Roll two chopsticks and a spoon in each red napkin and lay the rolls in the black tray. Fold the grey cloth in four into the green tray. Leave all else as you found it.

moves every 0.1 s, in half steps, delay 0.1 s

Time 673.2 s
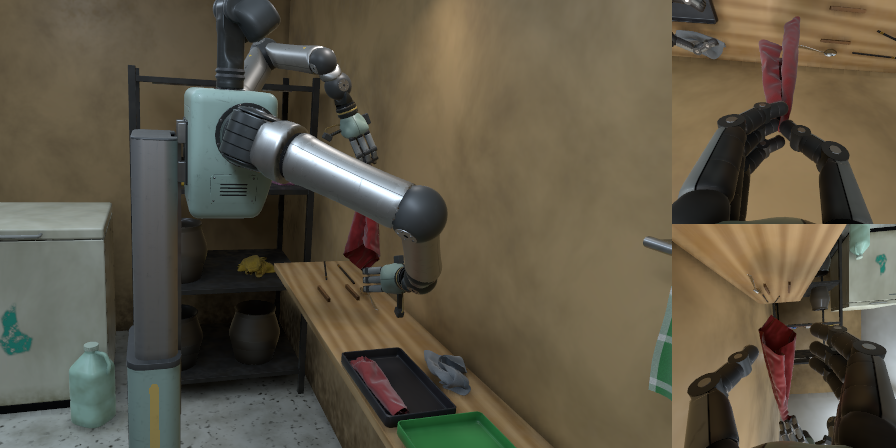C514 R540626614471534589405500469059t500461645i523538646m500538646r477538647e540554489 L526554665540591513469499595000t500504642i523495645m500489647r477495645e444481706

hold
hold
hold
hold
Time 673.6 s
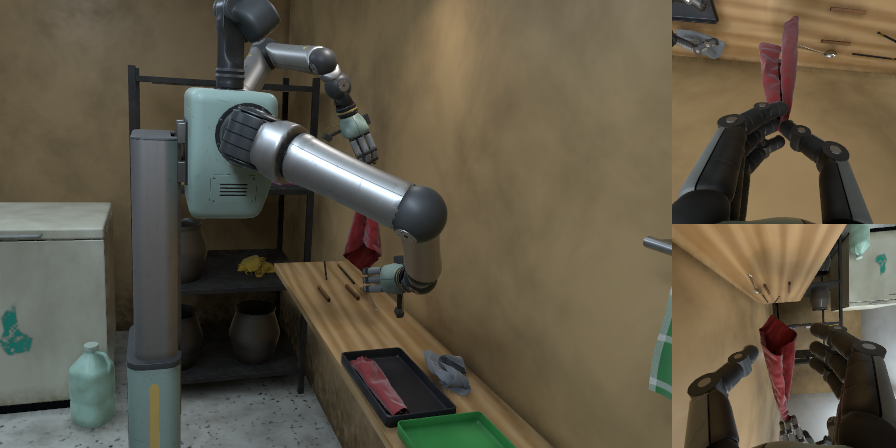C514 R540626614471534589405500469059t500461645i523538646m500538646r477538647e540554489 L525554665540591513469499595000t500504642i523495645m500489647r477495645e444481706

hold
hold
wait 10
L498502499500492500500
L498502499500484500500
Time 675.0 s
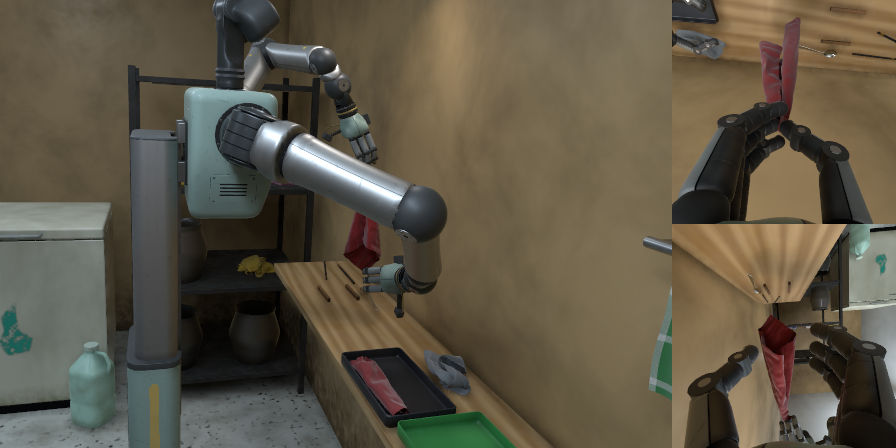C514 R540626614471534589405500469059t500461645i523538646m500538646r477538647e540554489 L525554665540591513469499595000t500504642i523495645m500489647r477495645e444481706

L499500497499480502500
L497500496499478502500e513470473
L497502496500474500500e510460465
L497500496500472500500
